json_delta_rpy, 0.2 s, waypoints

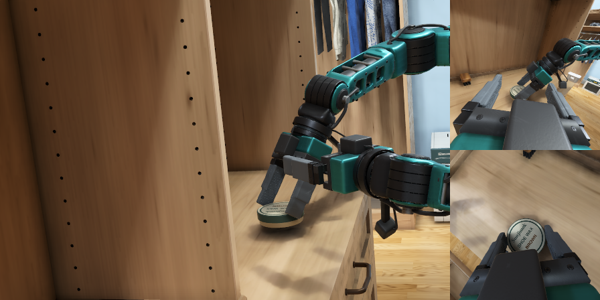R 568 181 49, 39 40 -83, 71 -71 0, 80. L 481 268 148, 71 -71 0, -71 -71 0, 94. Camera 290 1395 416, 28 -94 -21, -96 -27 -10

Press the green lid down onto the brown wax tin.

{"right": {"position": {"x": 0.0, "y": 0.0, "z": -17.0}, "grip": 0.64}, "left": {"position": {"x": -0.1, "y": 0.2, "z": 0.0}, "rotation": {"roll": -0.1, "pitch": -0.1, "yaw": 0.0}}}
